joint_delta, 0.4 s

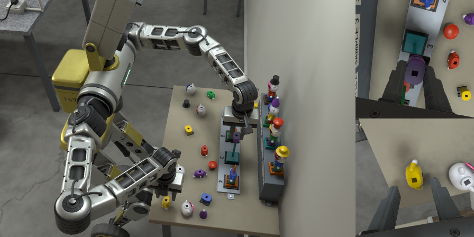R joints 115 79 -125 135 -94 80 146, 300 -292 61, 0 0 -100, 100 -2 0, 42. L joints 103 -9 -103 49 109 -88 -31, 511 -71 153, 0 0 -100, -100 -5 0, 24. Torso joints 349. Base. Camera 432 -844 1110, -11 64 -76, 99 17 0

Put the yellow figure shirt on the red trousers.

R498499498499498497500500 L471501475512491538506494 T501 B500500500
